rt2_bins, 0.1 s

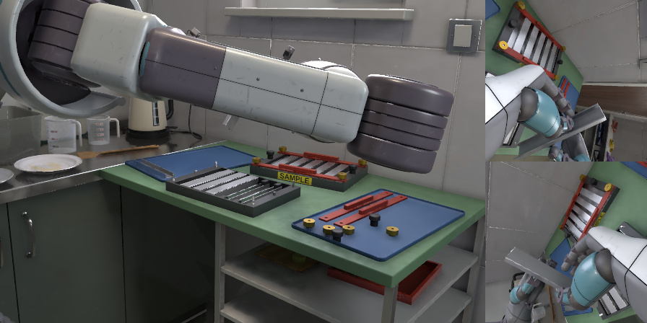R 638 -23 269, 7 100 -3, 79 -8 -61, 33, tips 21 31 153, 30 85 154, 6 85 154. L 680 12 300, -1 -100 0, -76 1 65, 0, tips 21 -49 153, 30 -65 155, 6 -67 154. Base. Camera -315 -945 477, 69 67 -27, 71 -71 2

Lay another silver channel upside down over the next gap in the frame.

0 129 130 128 128 128 128 184 128 128 128 128 128 128 128 128 128 128 128 128 128 128 128 255 128 128 128 128 128 128 128 128 128 128 128 128
